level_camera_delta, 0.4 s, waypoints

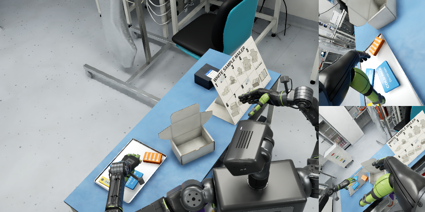R 230 1136 1021, -88 42 -23, -15 21 97, 96, tips 15 -12 123, 21 106 124, 4 106 125, -13 107 122, -28 104 102. L -291 1506 980, -24 96 14, -49 0 -87, 96, tips 15 18 120, 21 -112 121, 4 -113 122, -13 -114 118, -29 -110 98. Base. Camera 1593, -8 73 68, 99 11 0

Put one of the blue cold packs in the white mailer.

R500500500500500500500 L494577510t500501500i501500499m500500500r500501500l500501501 B500500500
